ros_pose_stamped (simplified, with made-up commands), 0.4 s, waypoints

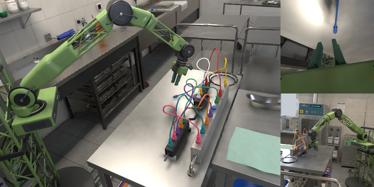R 947 4 85, -34 0 -94, 23 -97 -8, 28. Base. Camera 510 -1183 829, 14 84 -53, 96 -24 -12
pose: {position: {x: 0.9467, y: 0.0041, z: 0.0853}, orientation: {x: -0.977, y: -0.122, z: 0.171, w: 0.021}}
gripper: {position: 0.0284}
base: {forward: 0.0000, left: 0.0000, turn_left: 0.000}

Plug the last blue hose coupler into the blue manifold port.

pose: {position: {x: 0.9675, y: -0.0228, z: 0.0438}, orientation: {x: -0.934, y: -0.139, z: 0.326, w: -0.047}}
